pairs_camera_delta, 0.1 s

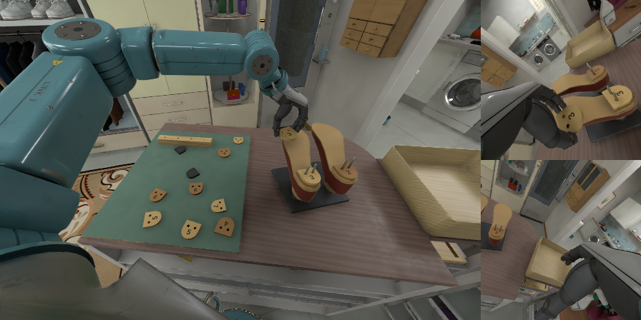R 500 27 127, 0 71 70, 45 -63 64, 96, tips 15 -12 123, 21 106 124, 4 106 125. L 136 -88 502, 0 71 70, -89 31 -32, 49, tips 14 -12 124, 24 -76 125, 7 -76 125. Base. Head 27 45. Camera 512, 0 -71 -70

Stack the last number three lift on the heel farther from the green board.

R: position x=+0 y=+0 z=-1 | L: position x=+59 y=+4 z=-16 rotation rx=+0.0 ry=+5.3 rz=+5.3 grip=-15 thumb thumb_x=+1 thumb_y=-12 thumb_z=-1 index index_x=-1 index_y=+6 index_z=-1 middle middle_x=+0 middle_y=+6 middle_z=-1 | head pan=-0.1 tilt=+0.0
